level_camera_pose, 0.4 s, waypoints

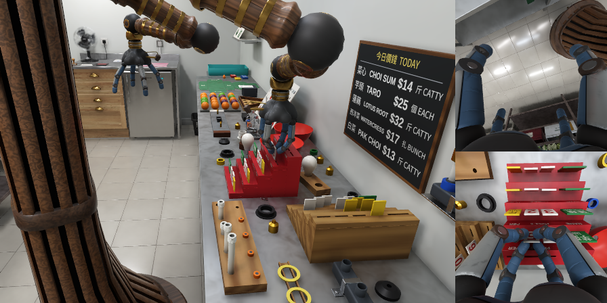R 180 437 1061, -1 100 -1, 64 1 77, 20, tips 0 -20 178, 19 -1 177, 0 20 177, -19 1 178. L -413 325 1502, 0 100 0, 50 0 -87, 195, tips 0 110 179, 110 0 179, 0 -110 179, -110 0 179. Base. Camera 602, 1 39 92, 100 -2 0
R545609515499600499564501577020t500500500i500500500m500500500r500500500 L397581625500600500550500413195t500500500i500500500m500500500r500500500 B500500500

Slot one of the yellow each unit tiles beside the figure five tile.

R548599510498600500572501569036t500492500i509501501m500508501r491499501 L397581626500600500550500413195
